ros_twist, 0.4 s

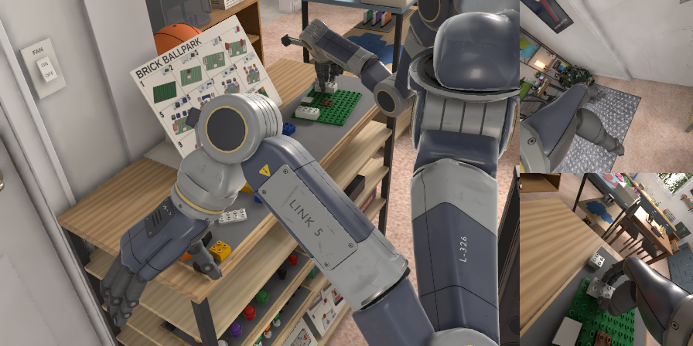R 390 -622 38, 1 -2 -100, -20 -98 1, 25, tips 14 27 124, 23 66 125, 5 67 124, -10 43 56, -22 42 51. L 400 413 296, 0 0 -100, -82 -57 0, 96, tips 15 12 123, 21 -106 124, 4 -106 125, -13 -107 122, -28 -104 102. Base. Camera 144 747 755, 27 -75 -60, -96 -28 -9

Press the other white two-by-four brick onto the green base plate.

right_twist: {linear: {x: -0.001, y: 0.001, z: -0.022}, angular: {x: 0.00, y: 0.00, z: 0.00}}
right_gripper: {position: 0.010}
right_thumb: {thumb_x: 0.000, thumb_y: 0.000, thumb_z: 0.000}
right_index: {index_x: 0.001, index_y: -0.002, index_z: 0.000}
right_middle: {middle_x: 0.000, middle_y: 0.000, middle_z: 0.000}
right_ring: {ring_x: 0.000, ring_y: 0.000, ring_z: 0.000}
right_little: {little_x: 0.000, little_y: 0.000, little_z: 0.000}
left_twist: {linear: {x: -0.001, y: 0.001, z: 0.000}, angular: {x: 0.00, y: 0.00, z: 0.00}}
left_gripper: {position: 0.096}
left_thumb: {thumb_x: 0.000, thumb_y: 0.000, thumb_z: 0.000}
left_index: {index_x: 0.000, index_y: 0.000, index_z: 0.000}
left_middle: {middle_x: 0.000, middle_y: 0.000, middle_z: 0.000}
left_ring: {ring_x: 0.000, ring_y: 0.000, ring_z: 0.000}
left_little: {little_x: 0.000, little_y: 0.000, little_z: 0.000}
cmd_vel: {linear: {x: 0.000, y: 0.000}, angular: {z: 0.000}}
